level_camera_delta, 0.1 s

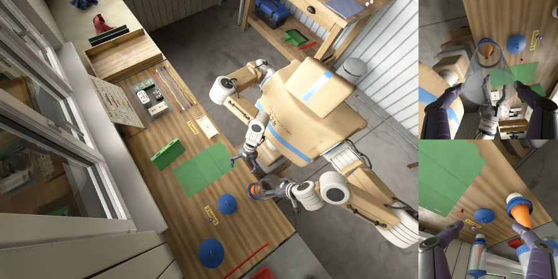R 181 975 262, -12 90 -41, 96 0 -29, 90, tips 0 -54 146, 0 53 146. L 277 826 149, -15 94 30, -90 0 -43, 86, tips 0 54 146, 0 -49 147. Base. Camera 1168, 1 92 40, 100 -1 0

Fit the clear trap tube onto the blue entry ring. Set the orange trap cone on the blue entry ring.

R500500500500500500501t500500500i500500500 L503500506501504500485t500481499i500527497 B500500500
